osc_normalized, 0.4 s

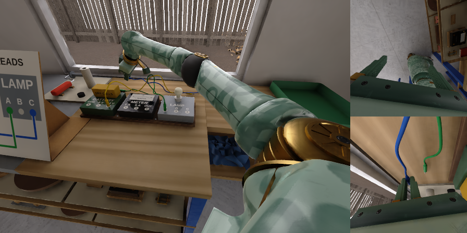R 815 -429 66, 56 -5 -83, -32 91 -27, 9. L 489 309 184, -7 0 -100, 0 -100 0, 110. Base. Head -52 41. Camera 224 -66 365, 47 -59 -65, -79 -62 0

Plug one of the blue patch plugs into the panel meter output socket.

[-0.024, 0.003, 0.170, -0.073, 0.014, 0.042, 1.00, 0.000, 0.000, 0.000, 0.000, 0.000, 0.000, -1.00, 0.000, 0.000, 0.000, 0.000, 0.000]
